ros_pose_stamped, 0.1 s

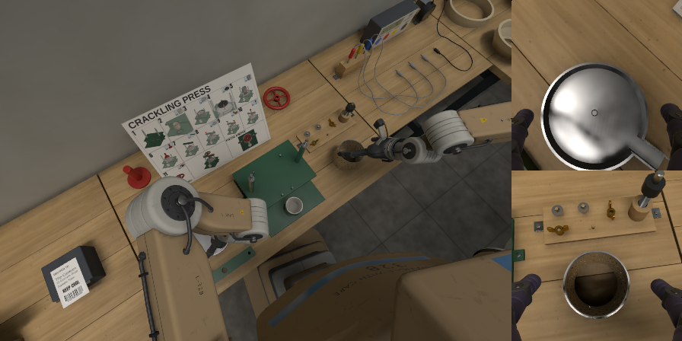R 412 -282 130, 50 4 -87, 7 -100 0, 114, tips 0 -66 146, 0 65 147. L 324 275 57, 20 41 -89, 89 -45 0, 126, tips 0 75 146, 0 -74 147. Base. Camera 208 169 855, 31 -13 -94, -34 -94 1
right_pose: {position: {x: 0.4124, y: -0.2821, z: 0.1297}, orientation: {x: -0.966, y: -0.034, z: -0.258, w: 0.011}}
right_gripper: {position: 0.1141}
right_thumb: {thumb_x: 0.0000, thumb_y: -0.0661, thumb_z: 0.1464}
right_index: {index_x: 0.0000, index_y: 0.0646, index_z: 0.1469}
left_pose: {position: {x: 0.3243, y: 0.2745, z: 0.0570}, orientation: {x: -0.827, y: -0.511, z: -0.198, w: 0.123}}
left_gripper: {position: 0.1261}
left_thumb: {thumb_x: 0.0000, thumb_y: 0.0745, thumb_z: 0.1460}
left_index: {index_x: 0.0000, index_y: -0.0741, index_z: 0.1465}
base: {forward: 0.0000, left: 0.0000, turn_left: 0.000}

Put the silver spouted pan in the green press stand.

right_pose: {position: {x: 0.4149, y: -0.2850, z: 0.1143}, orientation: {x: -0.965, y: -0.028, z: -0.259, w: 0.009}}
right_gripper: {position: 0.1142}
right_thumb: {thumb_x: 0.0000, thumb_y: -0.0654, thumb_z: 0.1463}
right_index: {index_x: 0.0000, index_y: 0.0649, index_z: 0.1468}
left_pose: {position: {x: 0.3243, y: 0.2748, z: 0.0571}, orientation: {x: -0.827, y: -0.511, z: -0.198, w: 0.123}}
left_thumb: {thumb_x: 0.0000, thumb_y: 0.0746, thumb_z: 0.1460}
